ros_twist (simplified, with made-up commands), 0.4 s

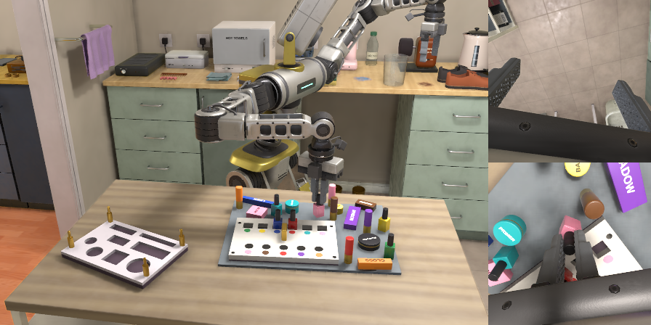R 381 -368 81, 0 0 -100, 100 7 0, 13. L 381 398 326, 0 0 -100, 0 100 0, 110. Base. Camera 964 -1427 738, -57 71 -42, 79 61 -2

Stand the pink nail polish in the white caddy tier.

right_twist: {linear: {x: 0.050, y: -0.060, z: 0.048}, angular: {x: 0.00, y: 0.00, z: -0.58}}
right_gripper: {position: 0.009}
left_twist: {linear: {x: 0.000, y: 0.000, z: 0.000}, angular: {x: 0.00, y: 0.00, z: 0.00}}
left_gripper: {position: 0.110}
cmd_vel: {linear: {x: 0.000, y: 0.000}, angular: {z: 0.000}}
